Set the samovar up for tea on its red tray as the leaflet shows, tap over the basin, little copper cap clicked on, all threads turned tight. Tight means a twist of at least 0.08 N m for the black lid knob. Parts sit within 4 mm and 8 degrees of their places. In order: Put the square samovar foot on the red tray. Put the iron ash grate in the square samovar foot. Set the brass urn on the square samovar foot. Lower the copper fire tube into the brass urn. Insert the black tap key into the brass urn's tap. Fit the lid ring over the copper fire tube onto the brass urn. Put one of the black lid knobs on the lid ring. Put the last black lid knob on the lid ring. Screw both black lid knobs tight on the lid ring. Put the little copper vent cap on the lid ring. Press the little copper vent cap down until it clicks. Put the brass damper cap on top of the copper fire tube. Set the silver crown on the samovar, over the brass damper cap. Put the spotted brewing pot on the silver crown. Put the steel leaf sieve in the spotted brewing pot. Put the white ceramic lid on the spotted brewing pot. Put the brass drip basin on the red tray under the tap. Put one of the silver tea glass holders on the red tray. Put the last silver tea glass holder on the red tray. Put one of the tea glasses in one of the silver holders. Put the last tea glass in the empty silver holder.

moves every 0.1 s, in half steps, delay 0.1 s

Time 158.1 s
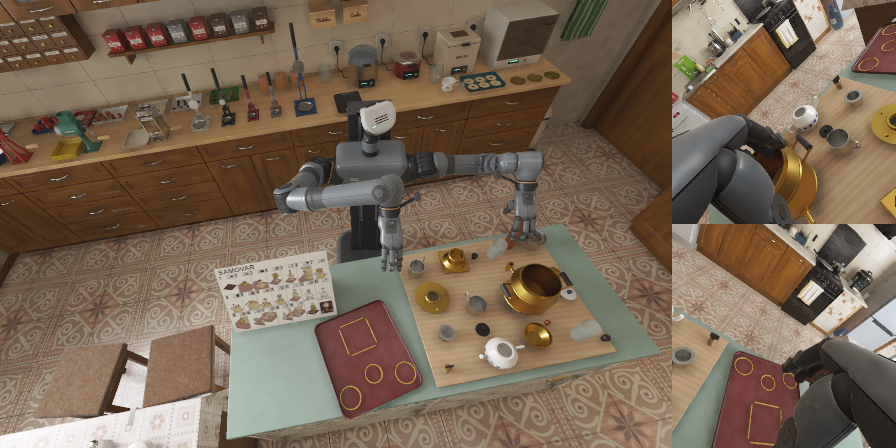C553 R533720382500600500497500400096t517487622i529606624m506607625r482607621e448695424 L640734412500600501504499600096t517513622i529394623m506393625r482393621e648745502

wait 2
R502502503502500496500
R505506506507502489500
R507510509511504481500e487510500
R511512514514504476500e480514501
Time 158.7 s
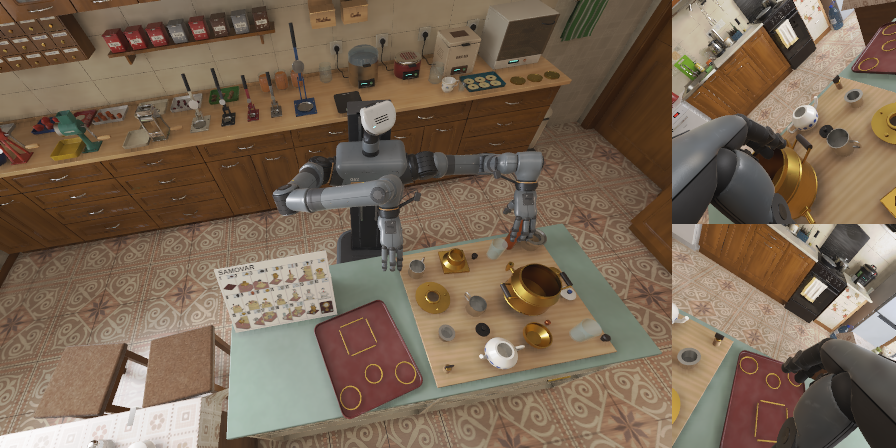C553 R534721383505600503496503400096t517487622i529606624m506607625r482607621e448696424 L640734412500600501504499600096t517513622i529394623m506393625r482393621e648745502

R513512520519506469500e474522500
R514510524524510463500e470526501
R515508529529514456500e464530503
R518500532536518449500e461534506
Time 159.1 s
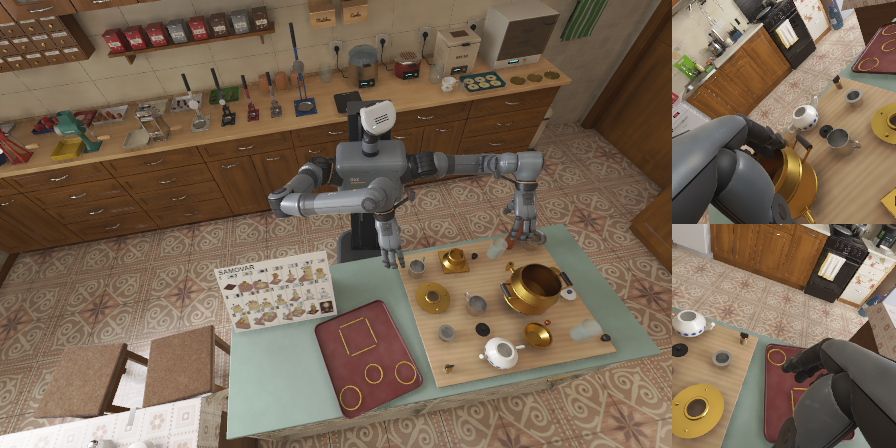C553 R538723388530594517493520402096t517487622i529606623m506607625r482607621e443700424 L640734412500600501504499600096t517513622i529394623m506393625r482393621e648745502

R517492535543522445500e458538508
R515482534551526442500e453542512
R509470534557530437500e450544517
R501458527566534435500e446546522
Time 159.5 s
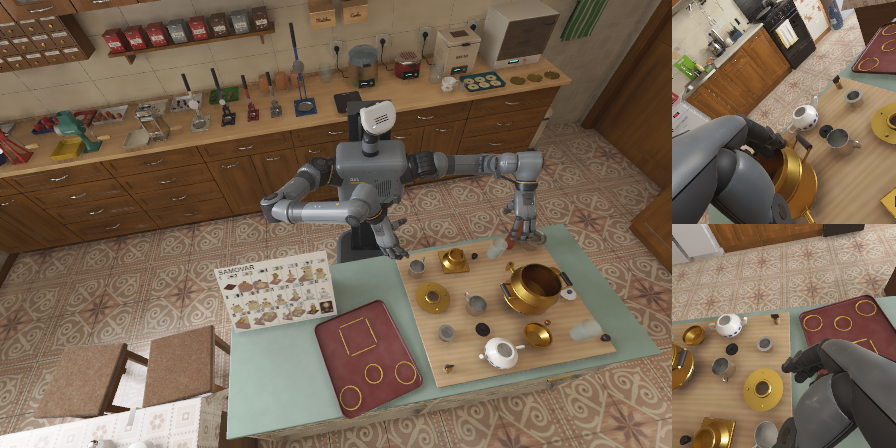C553 R543720396569563535492555417096t517487622i529606623m506607625r482607621e434708425 L640734412500600501504499600096t517513622i529394623m506393625r482393621e648745502

R492444519574538433500e449548526
R479434509583540434500e447548532
R465426495588540435500e446548538
R448420480593540434500e447544545
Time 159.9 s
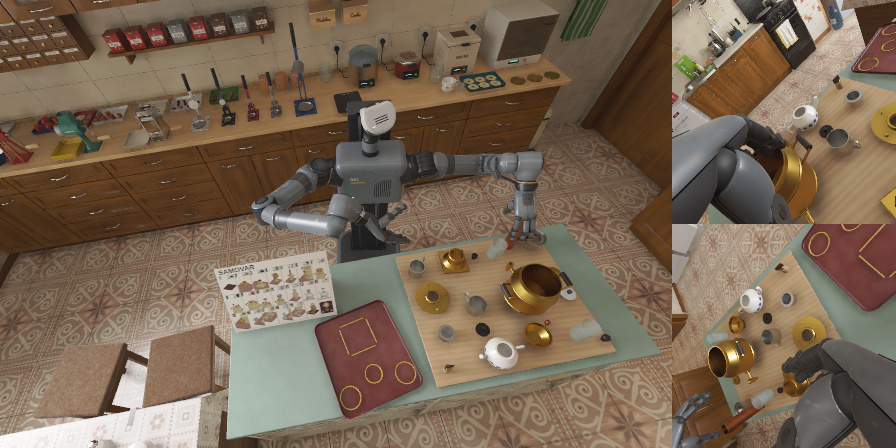C553 R541705399596501528511592461096t517487622i529606623m506607625r482607621e422718431 L640734412500600501504499600096t517513622i529394623m506393625r482393621e648745502

R431418465596538434500e446542551
R413422452597536433500e448542554
R397430439594534432500e454540557
R383438430590532433500e456530563
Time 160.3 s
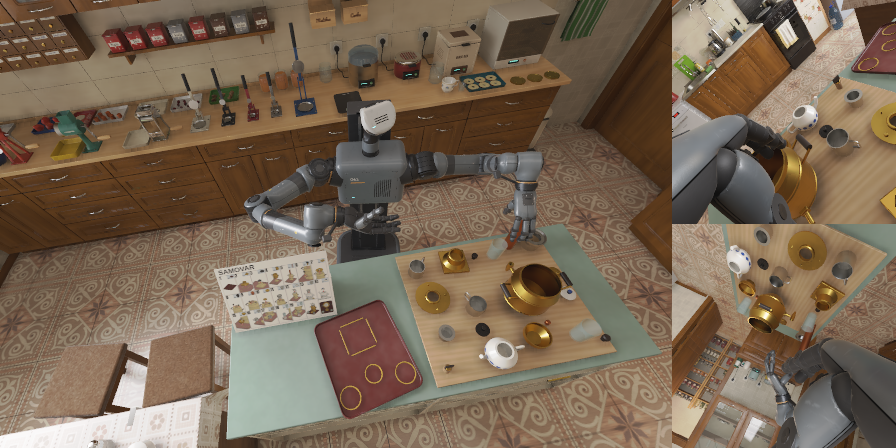C553 R525686389584450481553582519096t517487622i529606623m506607625r482607621e411727442 L640734412500600501504499600096t517513622i529394623m506393625r482393621e648745502

R371452429588528435500e460524565
R364468429584528435500e464520567
R360486430581528438500e468516569
R364506435579526439500e472510571
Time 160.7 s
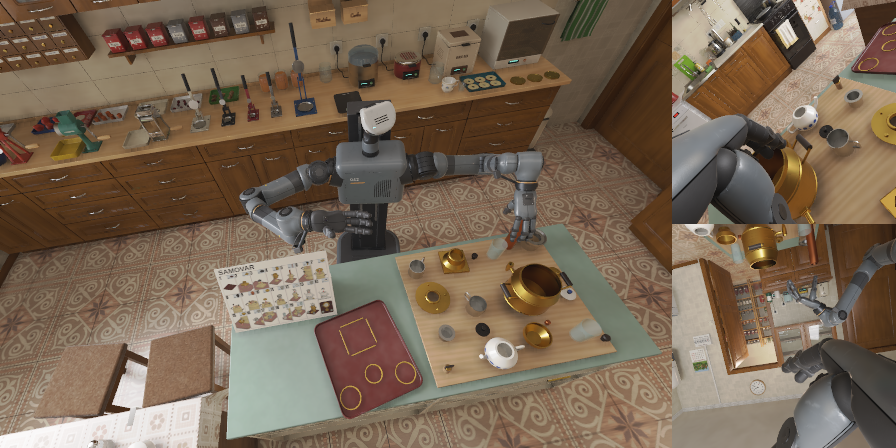C553 R496677372548448430588526541096t517487622i529606623m506607625r482607621e402731456 L640734412500600501504499600096t517513622i529394623m506393625r482393621e648745502

R373528443581524441500e477504567
R384546451582524445500e480494562
R395560458580524446500e485492558
R405572468583526447500
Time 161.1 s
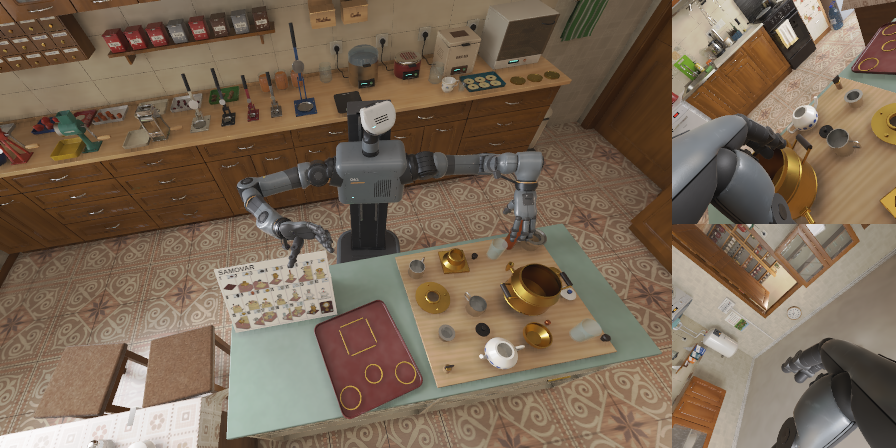C553 R468685359518488402591466521096t517487622i529606623m506607625r482607621e396731471 L640734412500600501504499600096t517513622i529394623m506393625r482393621e648745502

R414582479584528448500
R421580494582532452500e496486539
R431574506577532459500e497492531
R441562519568532466500e499494521
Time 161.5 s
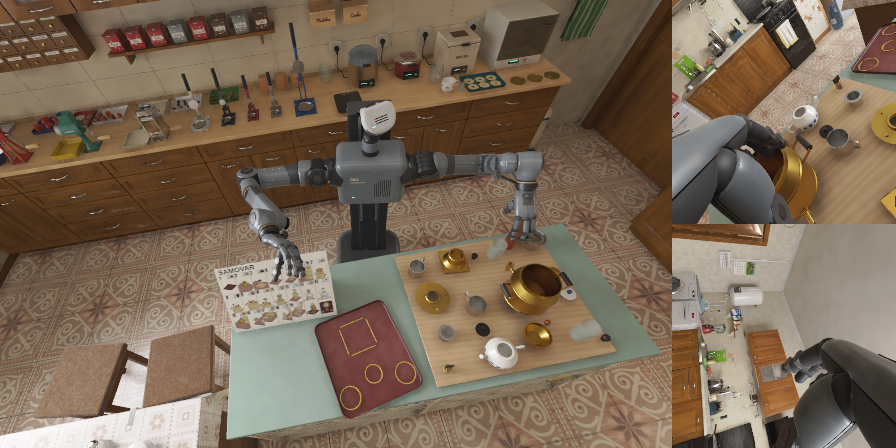C553 R449705356504544410571436471096t517487622i529606623m506607625r482607621e395727481 L640734412500600501504499600096t517513622i529394623m506393625r482393621e648745502

R447548527557530472500e499496518
R452536533551530477500e498500517
R459530538546528481500
R464524542543526483500
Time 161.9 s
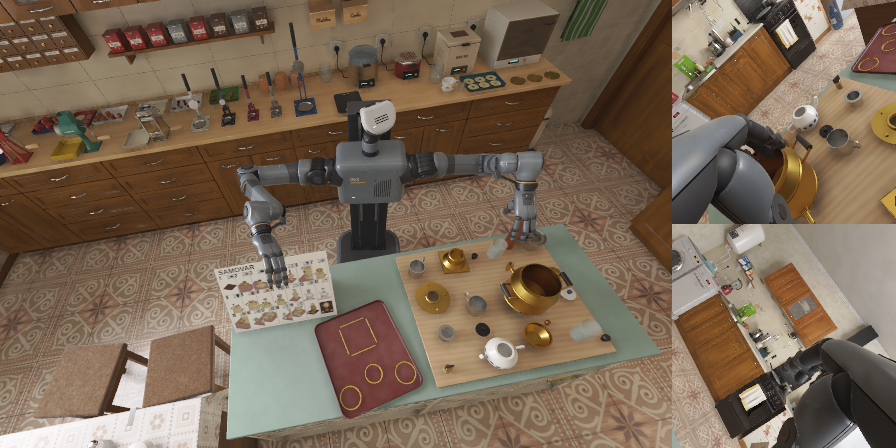C553 R438716363499577436547444432096t517487622i529606623m506607625r482607621e394726486 L640734412500600501504499600096t517513622i529394623m506393625r482393621e648745502

R465520543538522487500
R471518544534520488500
R475516543531520491500
R478512540527518492500
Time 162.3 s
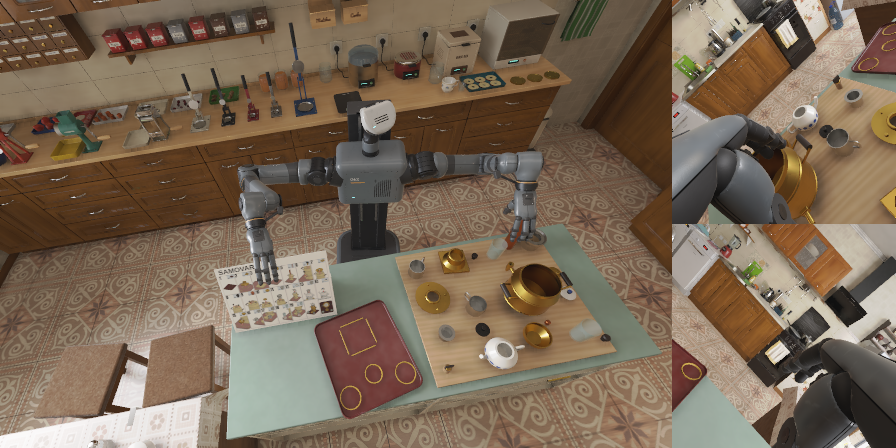C553 R431721373500592460529462412096t517487622i529606623m506607625r482607621e394727488 L640734412500600501504499600096t517513622i529394623m506393625r482393621e648745502

R482510538525514493500
R485508535521512494500
R488506530517510496500
R490504523515508496500
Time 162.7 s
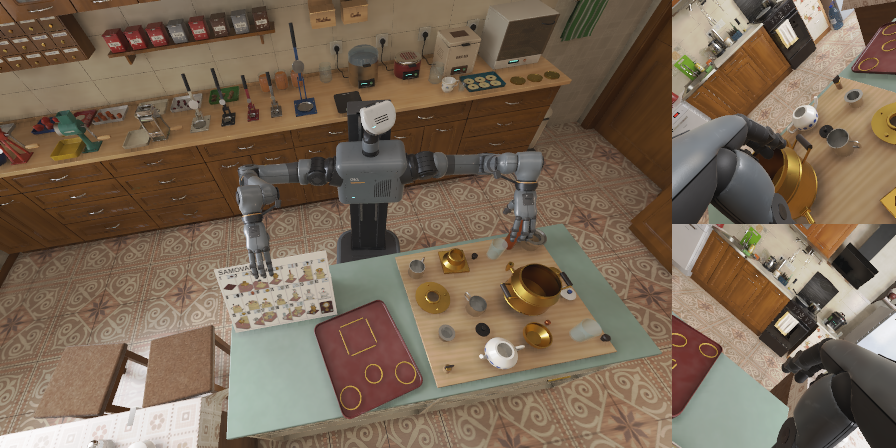C553 R427724382501597476518476405096t517487622i529606623m506607625r482607621e394728489 L640734412500600501504499600096t517513622i529394623m506393625r482393621e648745502

R494502518510506497500e501490504
R496502511
R499502506503500500500
hold
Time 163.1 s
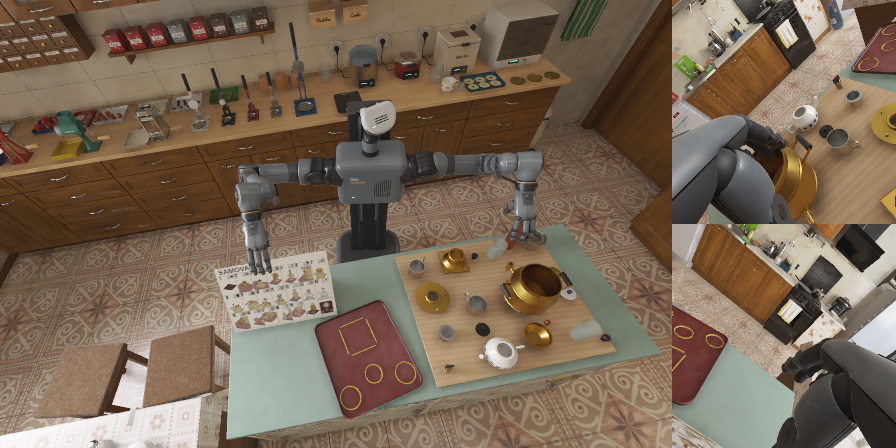C553 R426724386502598482514482403096t517487622i529606623m506607625r482607621e394727490 L640734412500600501504499600096t517513622i529394623m506393625r482393621e648745502

hold
hold
Lr500502501
Lr502525501
Lr505554485
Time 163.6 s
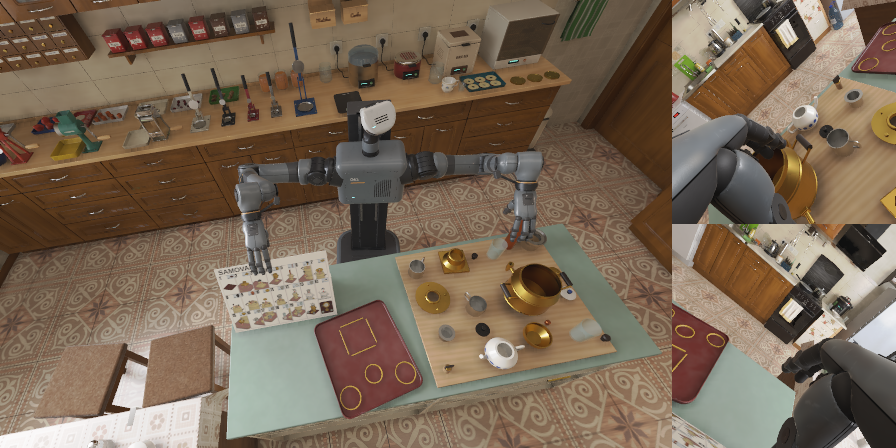C553 R426724386502598483514483403096t517487622i529606623m506607625r482607621e394727490 L640734412500600501504499600096t517513622i529394623m506393625r482393621e648745502

Lr505560459
Lr502540447
hold
hold
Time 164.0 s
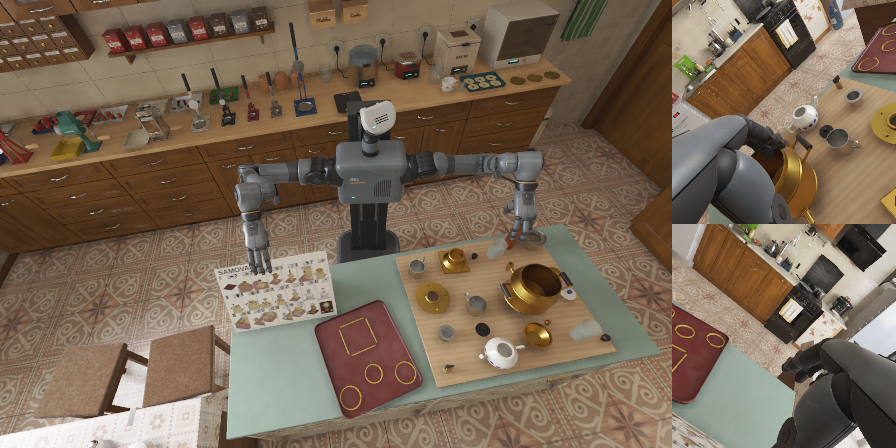C553 R426724386502598483514483403096t517487622i529606623m506607625r482607621e394727490 L640734412500600501504499600096t517513622i529394623m506393625r487458585e648745502

Lr500500495
L496502501500504500500t500497501i500503501m500503500r500500498
L485516504500524500500t500492502i499508501m500509500
L471534508500546500500t500488502i499511501m500512500
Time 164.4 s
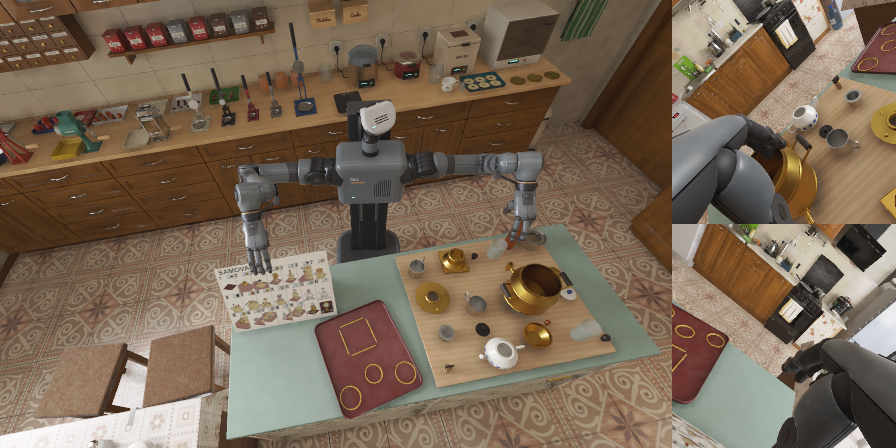C553 R426724386502598483514483403096t517487622i529606623m506607625r482607621e394727490 L640734412500600501505499600096t517513622i529394624m506394625r487460567e648745502

L459548510500566500500i499506500m500505500
L450556512500578500500t500496500i500504500m500505500
L449558513500582500500t500498500r500500499
L449558513500582500500t500490501i500507501m500507500r500500497
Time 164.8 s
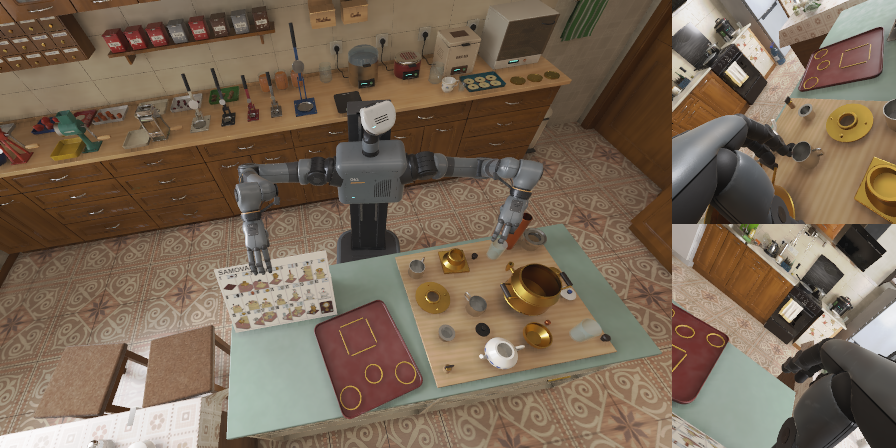C553 R426724386502598483514483403096t517487622i529606623m506607625r482607621e394727490 L631744414500600501549499587081t517501624i528405625m506403625r487460567e646752502

L449558513500582500500t500497500i500502500m500502500r500500499
L447560514500582500500t500502499i500499500m500499500r500500501e501502482
L448564511500582500500e510476490
L449572513500580500500e510472487
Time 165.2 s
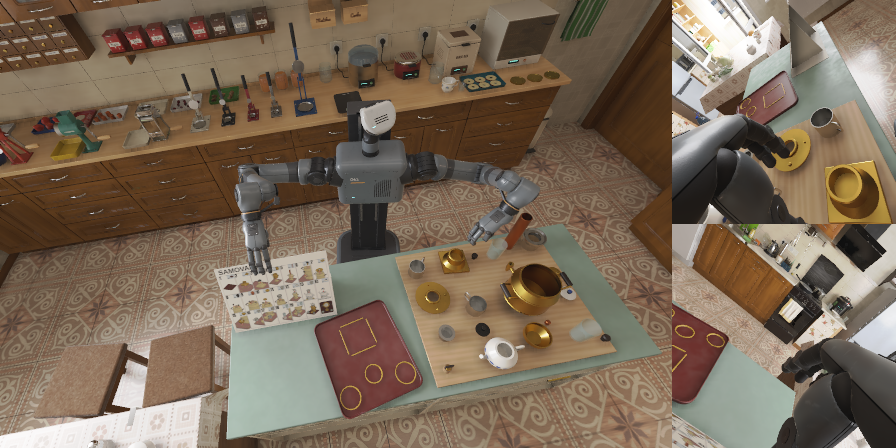C553 R426724386502598483514483403096t517487622i529606623m506607625r482607621e394727490 L620756417501600500591499542073t517497624i528408625m506407625r487460566e646755499

L453590512500572500500e503492482
L463600509500560500500e499508486
L478586505500536500500e497512493
L491560502500514500500e497512505
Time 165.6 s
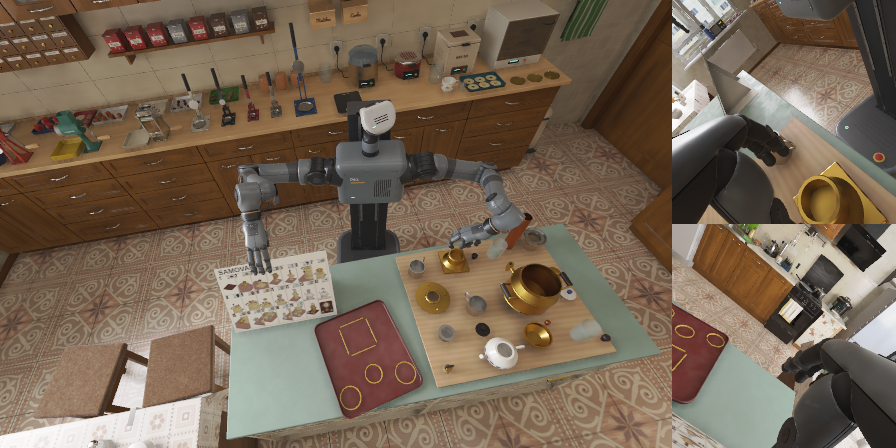C553 R426724386502598483514482403096t517487622i529606623m506607625r482607621e394727490 L610775419501600501599499490079t517501623i528406625m506406625r487460567e647753496

L498530501
L501508502
L500500500
hold
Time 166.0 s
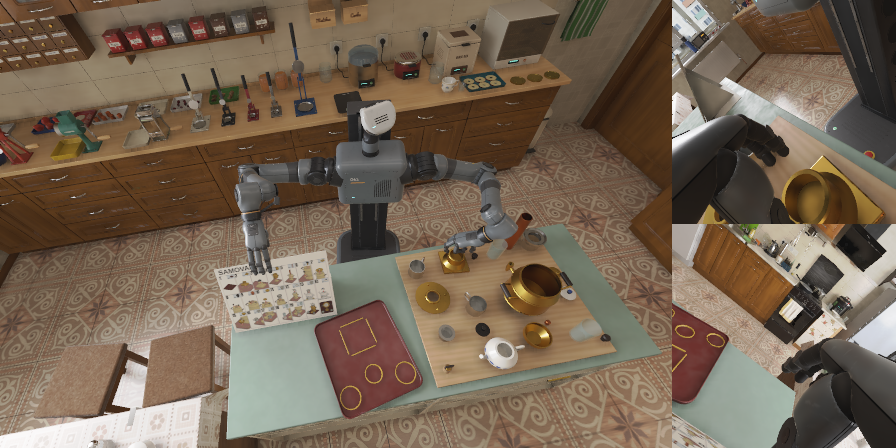C553 R426724386502598483514482403096t517487622i529606623m506607625r482607621e394727490 L609784420501600501599500483079t517501623i528406625m506406625r487460567e646754496

hold
L500504500
L498524501
L498546504501502502500
L500554503
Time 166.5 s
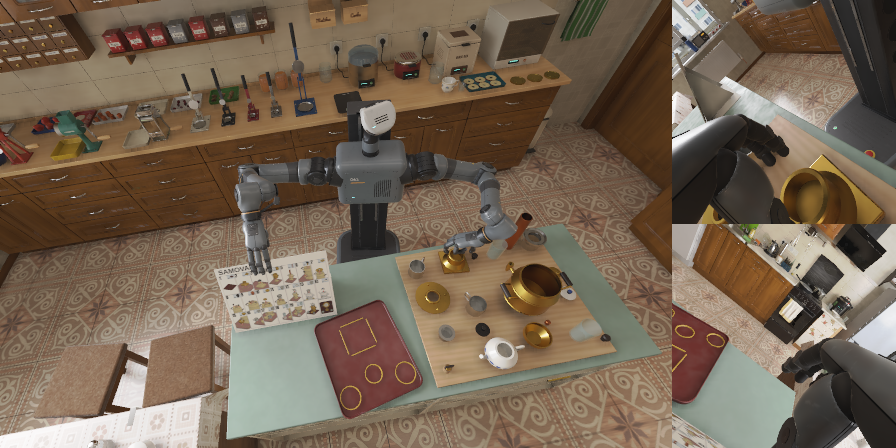C553 R426724386502598483514482403096t517487622i529606623m506607625r482607621e394727490 L609786420500600501599500484079t517501623i528406625m506406625r487460567e646755497

L500548500
L500528500
hold
hold
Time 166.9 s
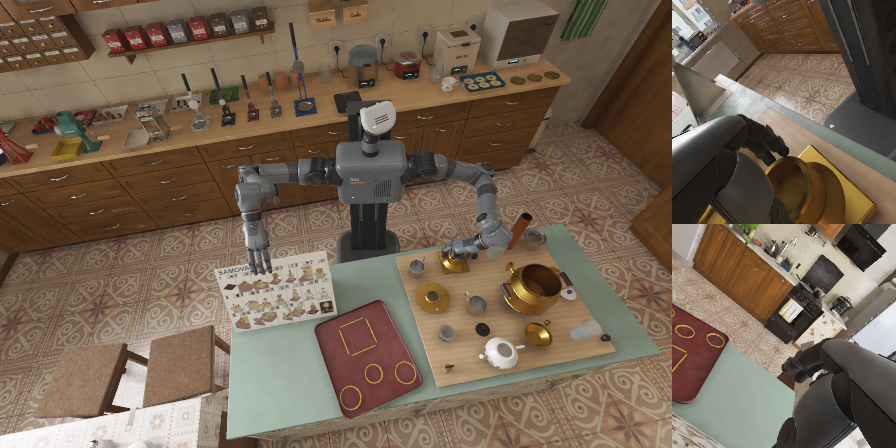C553 R426724386502598483514483403096t517487622i529606623m506607625r482607621e394727490 L609795420500600501598500483079t517501623i528406625m506406625r487460567e645757498

hold
L500502500t500493500i500504500m500505500
L500504500
Lt500493500m500505500
Lt500494500i500504500m500505500
